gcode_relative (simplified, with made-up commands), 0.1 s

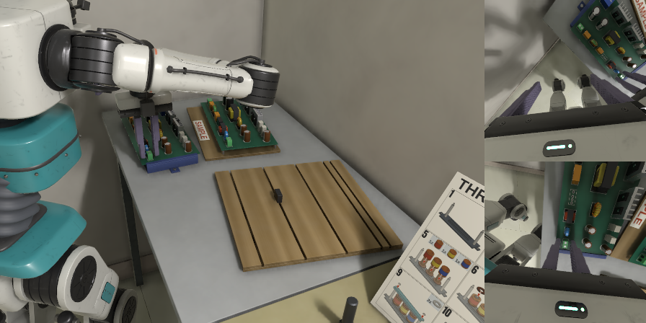R 286 -204 47, 0 0 -100, 61 -79 0, 25. L 346 22 177, 0 0 -100, 0 -100 0, 128. Base. Camera -607 -643 643, 82 17 -54, 23 -97 3

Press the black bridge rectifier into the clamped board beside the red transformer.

T1 G91 G1 X-0.2 Y-3.9 Z10.1 A0.0 B0.1 C-2.0 S24.7
